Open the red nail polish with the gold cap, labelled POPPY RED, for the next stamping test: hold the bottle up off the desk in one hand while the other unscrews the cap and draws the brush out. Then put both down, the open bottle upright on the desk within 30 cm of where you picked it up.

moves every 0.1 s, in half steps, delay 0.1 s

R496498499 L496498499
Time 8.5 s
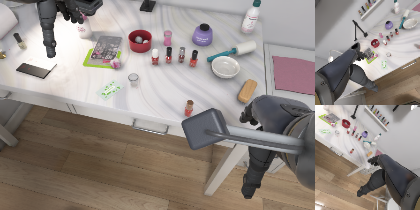C553 R532576283500600500525500597096t515488623i521606624m504606625r487607622l472604602e517582208 L450573348500600500475500403096t515512623i521394624m504394625r487393622l472396602e423574271

hold
Ri501500500r500489501l500498501
Ri502500500m501500500r500458494l502476507
Rm502500500r502437467l506446496
Rm502500500r503451448l507440468
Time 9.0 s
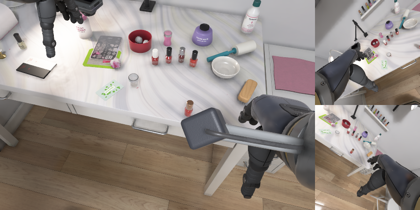C553 R532576283500600500525500597096t515488623i523605624m505606625r487574619l473587608e517582208 L450573348500600500475500403096t515512623i521394624m504394625r487393622l472396602e423574271

Ri501500500l505464455
Rl501491466
Rl500501485
Rr500501495
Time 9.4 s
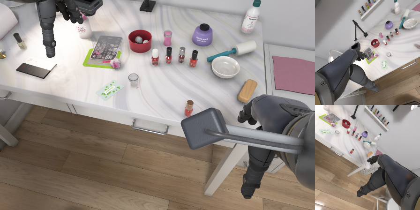C553 R532576283500600500525500597096t515488623i524605624m506606625r490539571l479538563e517582208 L450573348500600500475500403096t515512623i521394624m504394625r487393622l472396602e423574271

Rl500500497
Li501500500r500511501l500502501
Li502500500m501500500r500542494l502524507
Li502500500m502500500r502563467l506554496
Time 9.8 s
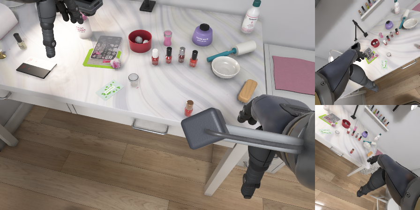C553 R532576283500600500525500597096t515488623i524605624m506606625r490540566l478539559e517582208 L450573348500600500475500403096t515512623i522395624m504394625r487402622l472398604e423574271

Lr503549448l507560468
Ll504536455
Ll501509466
Ll500499488
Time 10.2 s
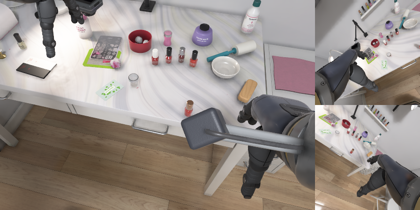C553 R532576283500600500525500597096t515488623i524605624m506606625r490540566l478539559e517582208 L450573348500600500475500403096t515512623i523394624m506394625r490461572l478463569e423574271

Rt500501500i500499500m500499500 Lt500499500i500502501m500501500r500499495l501499494
R499508508502504505500t500509501i500488501m500491500 L506506502499500491500t500491501i500512501m500509500
R500524522504510512500t500512501i500485501m500488500 L516518509495502481500t500489501i500514501m500512500
R499540534505516519500t500514501i500487500m500488500 L525528512493504474500t500486501i501511500m500512500
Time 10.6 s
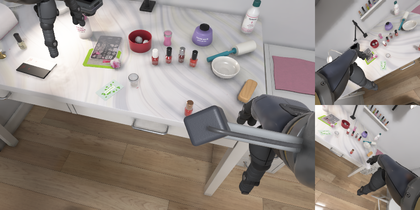C553 R532577285497600501527500596090t515493624i524597625m506600625r490540566l478539559e517582209 L452574349504600499475500403090t515506624i523403626m506400625r490460566l479461560e423574271

R501548541507520524500t500511500i500489500m500488500 L528530516493504469500t500488500i501510500m500512500
R499550545509522525500t500511500i500488500m500488500 L530532516492502467500t500488500i500511500m500512500
R499552545512524524500t500513500i500488500m500488500 L528532516492502467500t500487500i500511500m500512500
R500552543512524524500t500511500i500495500m500489500e473546515 L528530516494504467500t500488500i500511500m500512500
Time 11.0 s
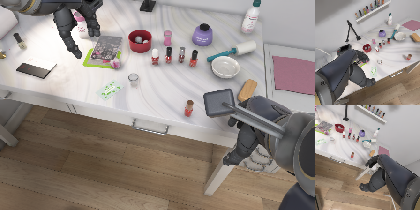C553 R532588295479597509541501591059t515509624i524581625m506585625r490540566l478539559e514591214 L460581352527596492473499404059t515491624i524418626m506416625r490460566l479461559e422577271

R498552542514522525500t500503500i500497500m500495500e471544514 L528532516494504467500t500490500i500505500m500510500
R498552542515522523500t500502500m500496500e465546516 L528532516491502468500t500498500i500505500m500505500
R498554542515522521500t500504499i500497499m500497499e461548517 L530532516491502468500t500498500m500503500
R497552544517522522500t501519497i499490499m500491498r500501498l501501498 L530532516491502468500t500496499i500505499m500503499
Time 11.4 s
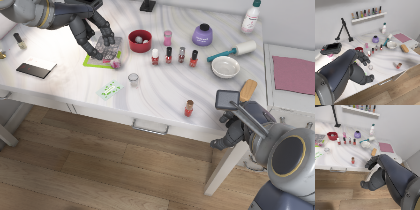C553 R532599304465591522555501584046t515516625i524576625m506577625r490540566l478539559e507601217 L466587355547587486470500405040t515480624i524425626m506426625r490460566l479461559e421580271

R497552544518522520500t500506500i500497500m500497500r500500499l501501500 L529534514489504468500t501484497i499509498m500509498r500500498l500500498
R498554542518522520500t500496501i500503501m500503501r500500501l500500501 L531534514489504468500t500496500i500502500m500502500r499500500l499500500
R498554542520524521500 L530534516491502468500t500504501i500496501m500497501r500500501l500500501e496508511
R496552542520524519500 L530534516491502468500e495506513
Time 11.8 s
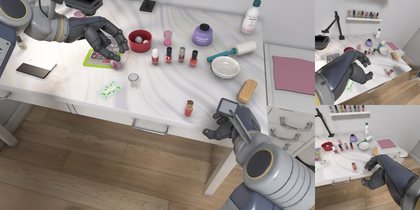C553 R532612316455579542569501572037t515522624i523574625m506574625r490540566l479539559e497611222 L476595359568570476467500405026t516472623i523432625m506432625r490460565l478461559e420583273

R496554542521522517500 L531534514489502468500
R497552540522522515500t500499500 L531534514488502470500
R496548537521522513500 L531534514490504470500
R496542533517518511500 L526532515490502470500
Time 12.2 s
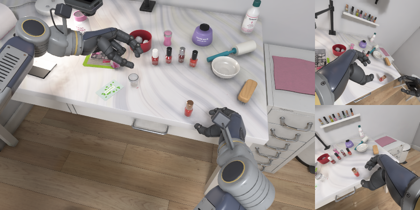C553 R531623325454566560579501561041t515519624i523575626m506576625r490540566l478539560e484620226 L483601362580552470466500406036t515478624i524428626m506428625r490460566l479461560e418585277

R496536526515514510500 L525528512491502475500
R495522517510510506500 L517518507494502483500
hold
L499498497
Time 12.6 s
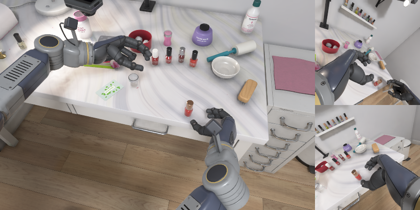C553 R531630332457555572586501551042t515519624i523575626m506576625r490540566l478539560e476623229 L489607365588534466464500407036t515478624i524427626m506428625r490460566l479461560e416586283

R499498497
L499498497
hold
hold
R496494499 L494498498
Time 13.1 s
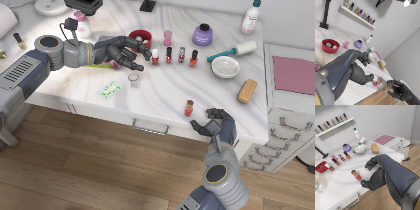C553 R531630332457555572586500551042t515519624i523575626m506576625r490540566l478539560e476623229 L489607365588534466464500407036t515478624i524427626m506428625r490460566l479461560e416586283

hold
hold
L499498497
hold
R497500503t500501500i500499500m500499500
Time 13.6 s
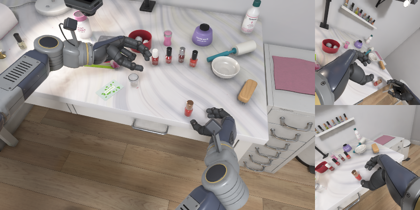C553 R531630332457555572586500551042t515519624i523575626m506576625r490540566l478539560e476623229 L489607365588534466464500407036t515478624i524427626m506428625r490460566l479461560e416586283

R490512515
R483526528e503500503
R478532534t500508499i500496499m500497499r500500499l501500499e502500505
R479530537t500503500i500497500m500497500l501500500e503500508
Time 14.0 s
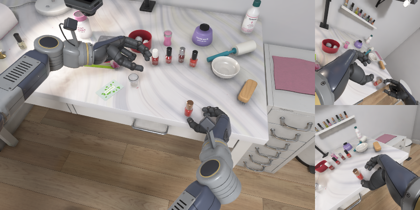C553 R529634337457555571586501551040t515520624i523574626m506575625r490540566l478539560e476623230 L489607365588534466464500407036t515478624i524427626m506428625r490460566l479461560e416586283

R478526534t501511498i500494499m500494499r500500499l500500499e503500510
R481522527t500499500i500499500m500498500r500500501l500500501e503500508
R486516518
R490508513
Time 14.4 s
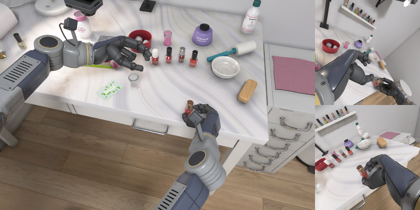C553 R525640344457555571586501552029t516526624i523570625m506570625r490540566l479539560e477623232 L489607365588534466464500407036t515478624i524427626m506428625r490460566l479461560e416586283

R493502506
hold
Rr500500499l500500499
R498500499502500501500
hold
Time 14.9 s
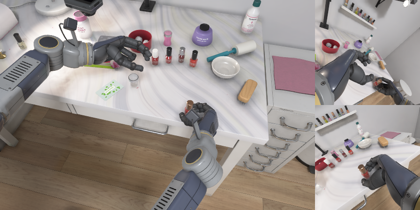C553 R524641345457555571586500551032t515523624i523570625m506570625r490540566l479539560e477623232 L489607365588534466464500407036t515478624i524427626m506428625r490460566l479461560e416586283

R496500499
Rt500504500i500496500m500496500
hold
Rt500504500i500496500m500496500
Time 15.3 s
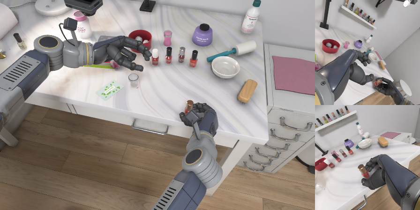C553 R524641345457555572586500551028t515525624i523568625m506568625r490540566l479539559e477623232 L489607365588534466464500407036t515478624i524427626m506428625r490460566l479461560e416586283

Rt500503500i500496500m500496500
Rt500503500i500496500m500496500
Rt500503500i500496500m500496500
Rt500499500i501500500m500501500
Rt500509498i500496499m500497499r500500499
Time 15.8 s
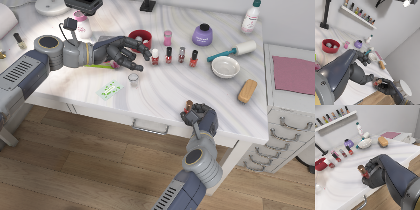C553 R524641345457555572586500551021t515528624i523564625m506564625r490540566l479539559e477623232 L489607365588534466464500407036t515478624i524427626m506428625r490460566l479461560e416586283

Rt502519494i499492497m500492497r500500497l500500498
Rt502525491i498488496m500489495
Rt502523492r500500497l501500497
Rt502523492i498487496m499488495r500500497
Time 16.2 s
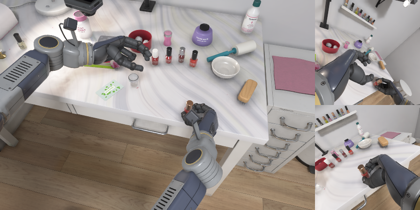C553 R524641345457555572586500551018t515530624i524563625m506563625r490540564l479539558e477623232 L489607365588534466464500407036t515478624i524427626m506428625r490460566l479461560e416586283

R498496499t502519494i498489497m499490497r500500497l501501498
R498482499t502515495i498491497m499492497r500500497l500500498
R496464500500498500500t502516495m500493498r500500497l500500498
R489448506500490500500m500494498l500500498
